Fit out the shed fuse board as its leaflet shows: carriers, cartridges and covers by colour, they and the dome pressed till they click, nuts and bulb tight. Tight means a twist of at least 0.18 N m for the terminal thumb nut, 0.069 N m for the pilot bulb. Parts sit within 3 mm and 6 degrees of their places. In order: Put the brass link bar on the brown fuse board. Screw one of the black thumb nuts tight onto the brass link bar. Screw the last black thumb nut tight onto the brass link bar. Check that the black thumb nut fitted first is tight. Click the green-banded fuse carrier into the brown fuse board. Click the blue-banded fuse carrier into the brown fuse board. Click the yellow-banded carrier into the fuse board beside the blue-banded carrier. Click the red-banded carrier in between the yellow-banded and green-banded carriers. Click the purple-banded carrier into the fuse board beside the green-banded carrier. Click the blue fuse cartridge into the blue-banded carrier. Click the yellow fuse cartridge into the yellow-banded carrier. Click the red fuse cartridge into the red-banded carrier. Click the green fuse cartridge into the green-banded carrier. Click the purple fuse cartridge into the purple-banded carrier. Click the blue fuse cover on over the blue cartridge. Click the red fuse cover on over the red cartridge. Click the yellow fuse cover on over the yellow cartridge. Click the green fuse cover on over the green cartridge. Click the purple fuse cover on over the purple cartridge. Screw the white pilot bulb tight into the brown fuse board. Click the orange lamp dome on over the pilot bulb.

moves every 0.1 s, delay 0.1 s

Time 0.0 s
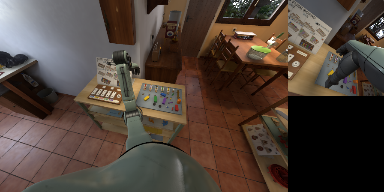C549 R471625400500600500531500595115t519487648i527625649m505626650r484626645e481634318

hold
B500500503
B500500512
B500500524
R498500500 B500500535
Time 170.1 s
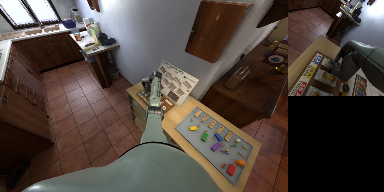C549 R501684429500600499442501582000t522542628i525567630m508554575r487552568e512631322

hold
Rt502504499
hold
hold
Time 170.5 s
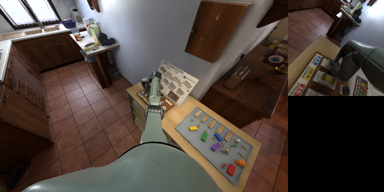C549 R501684430500600500442500582000t522542629i525567630m508554575r487552568e512630323

hold
hold
R500503500500498500500
R500507501500496500500
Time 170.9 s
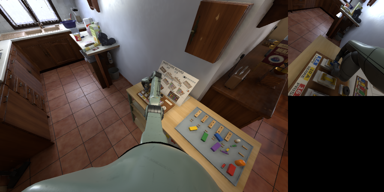C549 R501685430500600500441500581000t523542629i525567630m508554575r487552568e512630323

R501507502
R501505502
R499503500
R497502498
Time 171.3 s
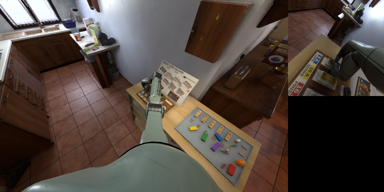C549 R501687430500600500439500579000t523542629i525567630m508554575r487552568e512629324

R497502497
R499502498
R501502498
R502503498
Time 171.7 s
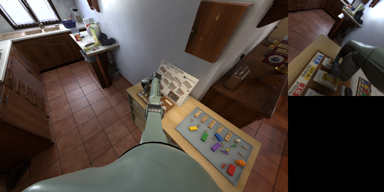C549 R500688430500600500439500579000t523542629i525567630m508554575r487552568e512630323

R501503500
R500503502
R499502502
R498501502
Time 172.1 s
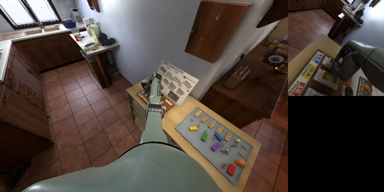C549 R501689430500600500439500579000t523541629i525566630m508554575r487552568e512629324

R499503501
R500505500
R500505500
hold
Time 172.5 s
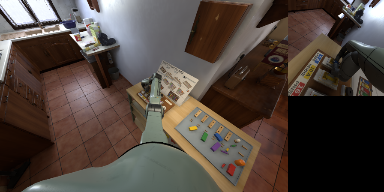C549 R501689430500600500439500579000t523541628i525566630m508554575r487552568e512629324

hold
R500503499t500502499i500498499
R501502498t500500501i500499500
R501501498t500499500i500501500
hold
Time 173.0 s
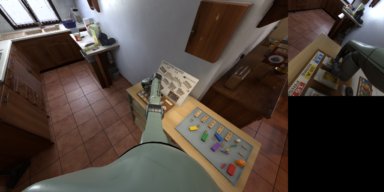C549 R501689430500600500439500579001t522541629i525567630m508554575r487552568e512630323

R501498499t500498500i500501500
R501493499
R501487499t500497500i500502499
R502481498i500503499
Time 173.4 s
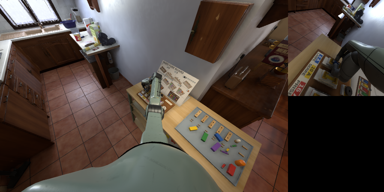C549 R501686429500600500439500579004t522539628i525569630m508554575r487552568e512630323

R508475492t500499500i499505500m500499504r500498503
R517473484500501500500t500501500m500498508r500497507
R529482474m500498509r500497508
R538494466499502500500m500499508r500498508
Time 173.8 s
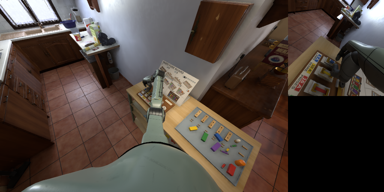C549 R508676422500600501440499580005t522538628i524574630m508552582r487549574e516636318

R541502463499502500500m500501506r500499505
R541504462499502500500m500500503r500500503
R541505462499502500500m500500503r500500502
R541504462499502500500m500500502
